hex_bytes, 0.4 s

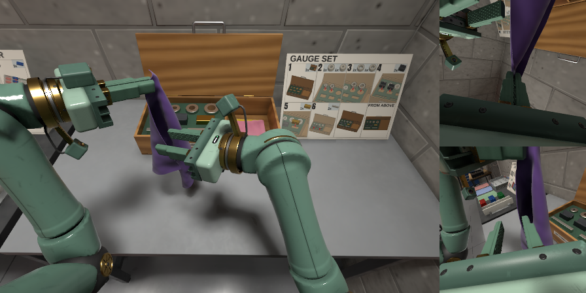R -98 304 267, -91 22 36, 37 2 93, 34. L -128 210 315, 81 17 56, -57 -1 82, 2. Base. Head 0 50. Camera 602, 0 77 64, 100 0 0

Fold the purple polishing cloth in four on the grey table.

80680690E800800800B14800800800800800800FFF800800800800800
